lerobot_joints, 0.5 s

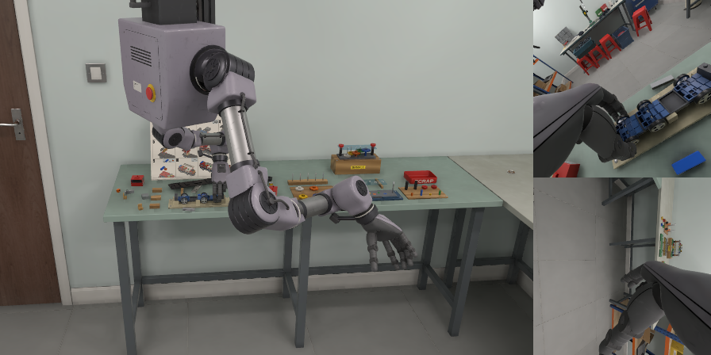R joints -26 41 110 0 -66 6, 321 -551 192, -23 -61 -76, 95 2 -30, 96, tips 15 -12 123, 26 105 124, 5 106 125, -16 106 122, -40 102 103. L joints 13 18 64 42 -99 -127, 361 366 36, 2 8 -100, 49 87 8, 47, tips 14 -14 124, 23 -75 126, 5 -76 125, -12 -43 56, -28 -41 51. Torso joints 646. Base. Camera -653 -1281 934, 56 73 -39, 80 -60 2
{"right_j1.pos": -25.6, "right_j2.pos": 41.3, "right_j3.pos": 109.9, "right_j4.pos": 0.1, "right_j5.pos": -66.0, "right_j6.pos": 5.8, "right_grip.pos": 100, "right_thumb_x.pos": 15.0, "right_thumb_y.pos": -12.0, "right_thumb_z.pos": 123.1, "right_index_x.pos": 25.9, "right_index_y.pos": 105.4, "right_index_z.pos": 124.4, "right_middle_x.pos": 5.0, "right_middle_y.pos": 106.3, "right_middle_z.pos": 125.3, "right_ring_x.pos": -16.1, "right_ring_y.pos": 106.2, "right_ring_z.pos": 121.7, "right_little_x.pos": -39.7, "right_little_y.pos": 102.0, "right_little_z.pos": 103.2, "left_j1.pos": 12.8, "left_j2.pos": 17.7, "left_j3.pos": 64.3, "left_j4.pos": 42.4, "left_j5.pos": -99.2, "left_j6.pos": -127.0, "left_grip.pos": 49, "left_thumb_x.pos": 14.2, "left_thumb_y.pos": -14.0, "left_thumb_z.pos": 124.5, "left_index_x.pos": 23.0, "left_index_y.pos": -75.4, "left_index_z.pos": 125.7, "left_middle_x.pos": 5.0, "left_middle_y.pos": -75.8, "left_middle_z.pos": 125.4, "left_ring_x.pos": -11.8, "left_ring_y.pos": -43.3, "left_ring_z.pos": 55.7, "left_little_x.pos": -27.9, "left_little_y.pos": -40.7, "left_little_z.pos": 50.5, "t1.pos": 645.6, "forward.pos": 0.0, "left.pos": 0.0, "turn_left.pos": 0.0}

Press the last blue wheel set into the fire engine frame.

{"right_j1.pos": -25.6, "right_j2.pos": 41.3, "right_j3.pos": 109.9, "right_j4.pos": 0.1, "right_j5.pos": -66.0, "right_j6.pos": 5.8, "right_grip.pos": 100, "right_thumb_x.pos": 15.0, "right_thumb_y.pos": -12.0, "right_thumb_z.pos": 123.1, "right_index_x.pos": 25.9, "right_index_y.pos": 105.4, "right_index_z.pos": 124.4, "right_middle_x.pos": 5.0, "right_middle_y.pos": 106.3, "right_middle_z.pos": 125.3, "right_ring_x.pos": -16.1, "right_ring_y.pos": 106.2, "right_ring_z.pos": 121.8, "right_little_x.pos": -39.7, "right_little_y.pos": 102.0, "right_little_z.pos": 103.2, "left_j1.pos": 12.8, "left_j2.pos": 17.7, "left_j3.pos": 64.2, "left_j4.pos": 42.4, "left_j5.pos": -99.1, "left_j6.pos": -127.1, "left_grip.pos": 61, "left_thumb_x.pos": 15.2, "left_thumb_y.pos": -8.8, "left_thumb_z.pos": 124.5, "left_index_x.pos": 24.1, "left_index_y.pos": -82.9, "left_index_z.pos": 125.6, "left_middle_x.pos": 5.0, "left_middle_y.pos": -82.5, "left_middle_z.pos": 125.4, "left_ring_x.pos": -11.8, "left_ring_y.pos": -40.2, "left_ring_z.pos": 62.5, "left_little_x.pos": -27.8, "left_little_y.pos": -39.6, "left_little_z.pos": 54.7, "t1.pos": 645.6, "forward.pos": -0.1, "left.pos": 0.2, "turn_left.pos": 0.0}
